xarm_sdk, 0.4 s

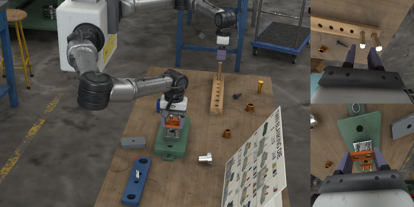R 412 -353 101, 0 1 -100, -100 0 0, 56. L 571 191 161, 0 0 -100, 0 100 0, 34. Base. Camera 547 -1825 1003, -12 87 -49, 99 15 3
right.set_servo_cartesian([412.0, -353.4, 101.3, -179.9, 0.3, -89.8])
right.set_gripper_position(503)
left.set_servo_cartesian([570.6, 191.2, 161.2, -179.8, -0.2, -180.0])
left.set_gripper_position(304)
base.move(0.0, 0.0, 0.0)

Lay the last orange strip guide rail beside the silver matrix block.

right.set_servo_cartesian([411.8, -353.4, 92.2, -180.0, 0.1, -89.9])
right.set_gripper_position(415)
left.set_servo_cartesian([570.6, 191.2, 160.9, -179.8, -0.2, -180.0])
base.move(-0.1, 0.0, 0.0)
